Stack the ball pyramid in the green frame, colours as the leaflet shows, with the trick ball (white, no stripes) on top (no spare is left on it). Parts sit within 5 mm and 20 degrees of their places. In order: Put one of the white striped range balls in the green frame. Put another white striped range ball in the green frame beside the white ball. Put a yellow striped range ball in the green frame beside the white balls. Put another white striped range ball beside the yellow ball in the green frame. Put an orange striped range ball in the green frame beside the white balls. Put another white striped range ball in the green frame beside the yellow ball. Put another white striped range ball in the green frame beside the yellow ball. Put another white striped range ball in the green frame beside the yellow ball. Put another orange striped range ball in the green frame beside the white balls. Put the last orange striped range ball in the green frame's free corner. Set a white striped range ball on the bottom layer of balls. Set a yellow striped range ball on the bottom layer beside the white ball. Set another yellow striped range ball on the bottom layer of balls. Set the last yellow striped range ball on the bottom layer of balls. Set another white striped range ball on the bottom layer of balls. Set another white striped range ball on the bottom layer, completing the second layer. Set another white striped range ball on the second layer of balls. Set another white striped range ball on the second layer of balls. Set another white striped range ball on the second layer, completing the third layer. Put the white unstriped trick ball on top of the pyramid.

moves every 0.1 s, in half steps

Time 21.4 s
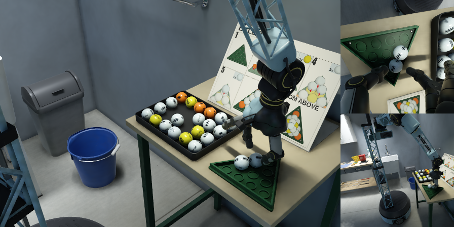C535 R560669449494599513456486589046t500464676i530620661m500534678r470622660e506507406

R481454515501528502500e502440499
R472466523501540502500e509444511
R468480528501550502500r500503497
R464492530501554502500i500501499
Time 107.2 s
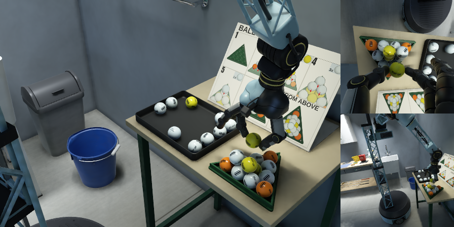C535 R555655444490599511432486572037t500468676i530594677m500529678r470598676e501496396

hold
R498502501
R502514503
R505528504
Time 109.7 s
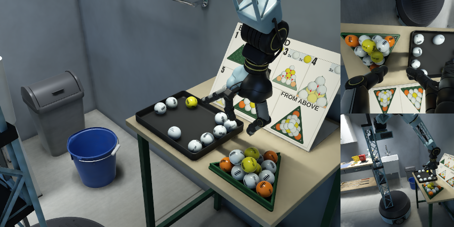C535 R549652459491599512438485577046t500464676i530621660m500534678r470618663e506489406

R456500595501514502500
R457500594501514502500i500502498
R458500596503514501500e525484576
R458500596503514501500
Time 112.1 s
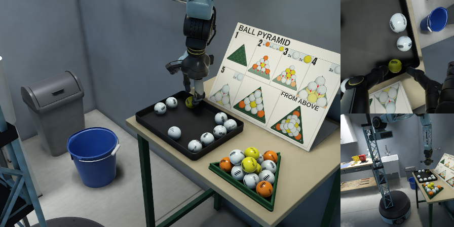C535 R517672529493598518469481593046t500464676i530624657m500534678r470624657e516493483

R500528500t500501500m500499500
R497520499t500505500m500495500
R500512500
Rt500505500m500495500
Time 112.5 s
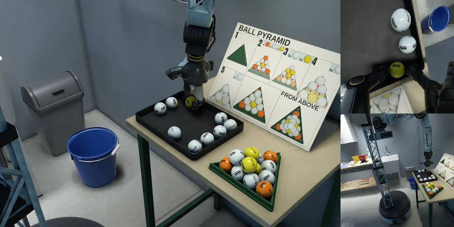C535 R517677529494598518469481593040t500467676i530624657m500531678r470624657e516498484

R500502500t500501500m500499500
Rt500502499i500499501m500495498r500499501
Rt500505498i500494505m500490497r500494505
R500500500t500507498i500493506m500487497r500493506
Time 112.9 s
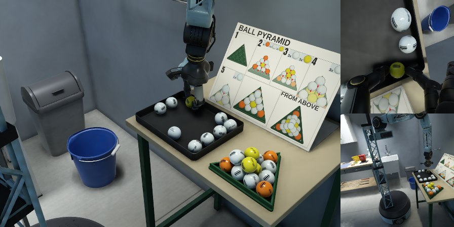C535 R517677529494598518469481593038t500468676i530623659m500530677r470623659e516498484

R500496500500502500500i500492506r500492506
R501488497t500507498i500492506r500492506
R506470487499502498500i500492506m500489497r500492506
R514450473499504498500i500492505r500492505
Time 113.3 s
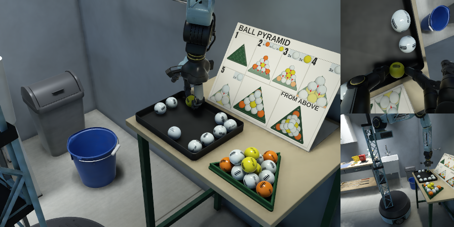C535 R517675528494598518470481593037t500468676i530614666m500529678r470614665e515495485

R522434455500508500500i500492505r500492505
R529426435498512501500i500492505r500492505
R535430424497514499500i500492505r500492505e504436412
R535440424497514499500i500492504r500492504e501448407
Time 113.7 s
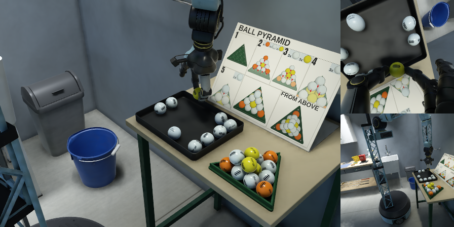C535 R524659515497598517477482596037t500468675i530603673m500529678r470603673e516480472

R533460425498514501500e500466405
R535478424497516502500e500486412
R535492422497516502500i500497501r500496501e499498415
R536498423498514501500e498504420
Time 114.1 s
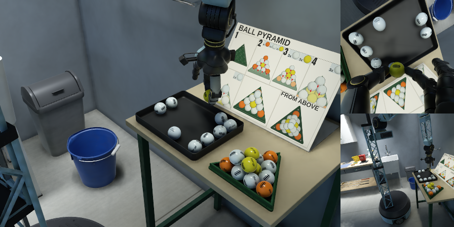C535 R531653499498599516488484598037t500468675i530597675m500529678r470596675e516476454

R536500423497514499500e495506424
R536500423497514499500e494510430
R536500423497514499500e491508429
R536500423497514499500
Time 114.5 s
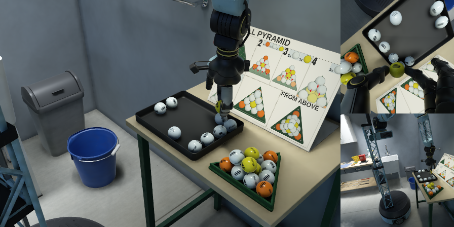C535 R538654484499599514497486599037t500468675i530595676m500529678r470594676e515477438

R536500423497516499500
R535500424497516499500
R535500424497514499500
R535500424497514499500
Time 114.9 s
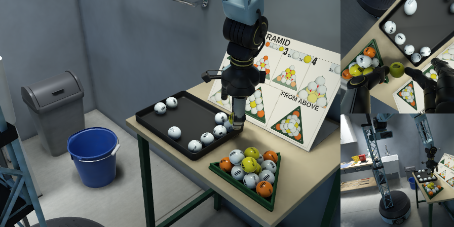C535 R547654466501599512509488599037t500468675i530595676m500529678r470594676e512479424

R536498423497514499500
R536498423497514499500
R536500423498514501500
R535502424498514501500
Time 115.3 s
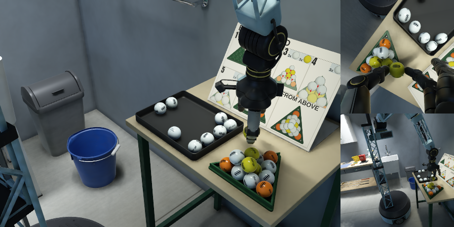C535 R555653450502599510520490597037t500468675i530595676m500529678r470594676e508483412

R532506431497514499500e483522454
R529506442497512499500e486522464
R517506462497508499500e493518481
R510504481e499510494
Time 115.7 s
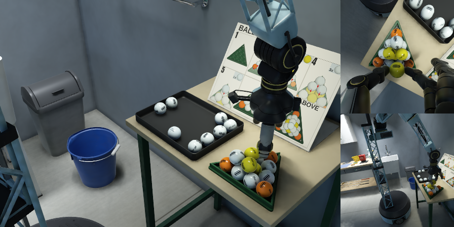C535 R561655437502600509528491595037t500468675i530595676m500529678r470594676e505487404

R503500494e499500498
Re501498502
R500498500
hold
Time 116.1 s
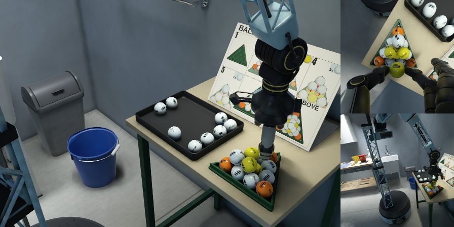C535 R561655436503600508528491595037t500468675i530595676m500529678r470594676e505487403

R500502500
R503512501
R506524499
R504536500
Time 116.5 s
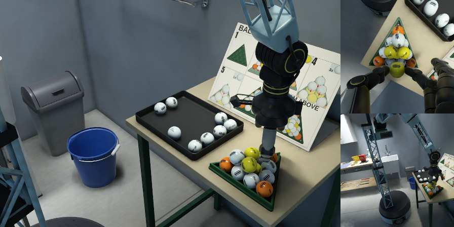C535 R562657436503600508528491595037t500468675i530595676m500529678r470594676e505490404

R498540501
R497534502
R497528502500500500500t500506499m500491498
R498518501t500502499m500497499
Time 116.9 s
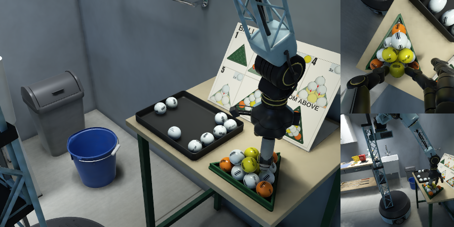C535 R562664436503600508528491595037t500468675i530595676m500529678r470594676e506497405

R497512502t500499500m500501500
R498506501
Rt500499500
Rt500499500m500501500
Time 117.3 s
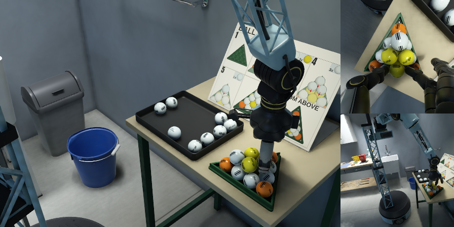C535 R562667436503600508528491595040t500467676i530595676m500531678r470594676e506499405

Rt500497500i500504498m500503500r500504498
hold
hold
Ri500513493r500512494
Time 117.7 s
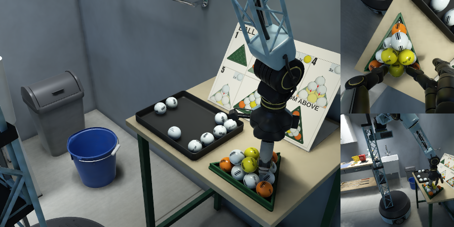C535 R562667436503600508528491595045t500464676i530598674m500533678r470597674e506498405

Ri500516491r500515492
R500494500i500516490r500519488
R500488500i500514490r500513491
R498474501i500511492r500511492
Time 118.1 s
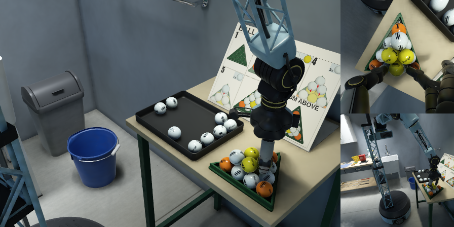C535 R562666436503600508528491595046t500464676i530615665m500533678r470614665e506497405

R497460502500502500500i500507494m500501500r500507495
R494454510502510499500r500505496
R488460523502516496500i500503497
R478476538503528494500
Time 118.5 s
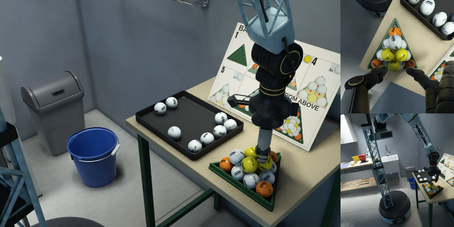C535 R560657439505599509534490593047t500464676i530621660m500534678r470623659e507487407

R470488552505536493500r500503497
R470496552505536493500
R475498545502532492500
R476498539500530493500
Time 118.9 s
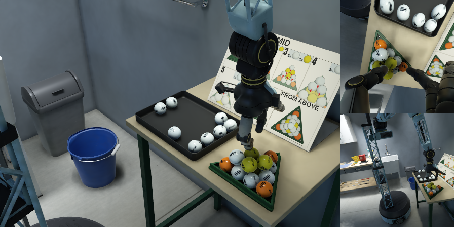C535 R555656449513599510557484581047t500464676i530622659m500534678r470622659e513477428

R476498542500528493500
R477498541500528493500
R476500542500530493500e508494618
R473502548499534491500e503498621
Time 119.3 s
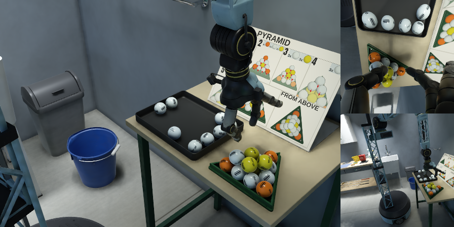C535 R550656458521598508572480566047t500464676i530622659m500534678r470622659e516474453

R469502555498538489500e497500631
R470504559496542489500e492508634
R468510560496542489500e486516635
R468516560496542489500
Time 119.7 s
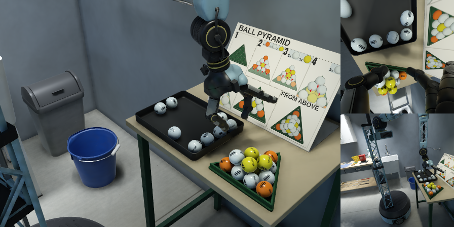C535 R544656469529596499587474542047t500464676i530622659m500534678r470622659e515475479

R466524561496542489500
R469526562494542490500
R469528557492540491500
R474526550493532492500
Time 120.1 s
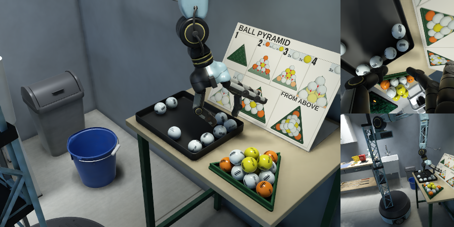C535 R537661481534593486594468514047t500464676i530622659m500534678r470622659e507483508

R481520532495520496500
R491510517499510498500
hold
R498502501
